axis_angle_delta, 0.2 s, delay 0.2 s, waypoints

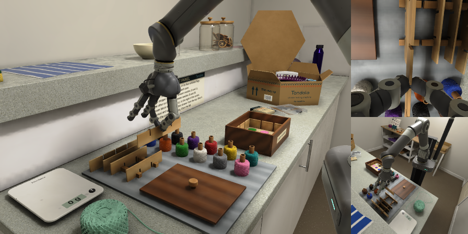R 620 -191 145, 10 -3 -99, 95 -29 10, 0, tips 0 -11 176, 30 107 171, 0 10 178, -30 101 174. Base. Camera 284 567 442, 33 -89 -31, -94 -35 -1

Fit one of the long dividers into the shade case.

position: -2.8 -4.1 0.1; rotation: 0.04 0.10 0.99 1.6; thumb: 0.0 1.0 -0.5; index: 0.0 0.0 0.0; middle: 0.0 -1.4 -0.6; ring: 0.0 0.6 -0.4
base: 0.0 0.0 0.0
